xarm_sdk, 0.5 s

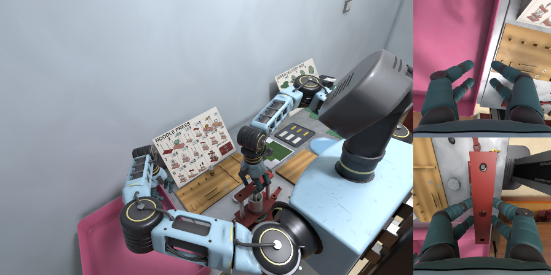R 301 53 232, -1 0 -100, -100 -1 1, 25, tips 18 -19 130, 19 22 131, -19 21 131, -19 -20 130. L 564 330 175, 0 0 -100, 18 -98 0, 28, tips 18 22 131, 19 -22 131, -19 -23 131, -19 23 131. Base. Camera -33 374 832, 71 -36 -61, -56 -81 -17
right.set_servo_cartesian([300.8, 52.7, 232.0, 179.2, -0.2, -89.2])
right.set_gripper_position(189)
right.move_thumb(18.4, -19.5, 130.0)
right.move_index(18.6, 21.6, 130.8)
right.move_middle(-18.6, 21.1, 130.8)
right.move_ring(-18.6, -20.1, 130.3)
left.set_servo_cartesian([564.4, 329.8, 175.0, 179.9, -0.2, 10.1])
left.set_gripper_position(215)
left.move_thumb(18.3, 22.4, 130.8)
left.move_index(18.6, -22.1, 131.0)
left.move_middle(-18.6, -22.6, 130.8)
left.move_ring(-18.6, 22.5, 130.9)
base.move(0.0, 0.0, 0.0)

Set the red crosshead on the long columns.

right.set_servo_cartesian([300.4, 52.4, 227.1, 179.2, -0.2, -89.2])
right.set_gripper_position(75)
right.move_thumb(18.4, 8.7, 115.1)
right.move_index(18.6, -21.3, 103.3)
right.move_middle(-18.6, -21.7, 103.3)
right.move_ring(-18.6, 21.1, 104.0)
left.set_servo_cartesian([564.3, 330.0, 175.0, 179.9, -0.2, 10.1])
left.set_gripper_position(217)
left.move_thumb(18.3, 21.9, 130.8)
left.move_index(18.6, -22.0, 130.9)
left.move_middle(-18.6, -22.4, 130.8)
left.move_ring(-18.6, 23.0, 130.9)
base.move(0.1, -0.1, 0.0)
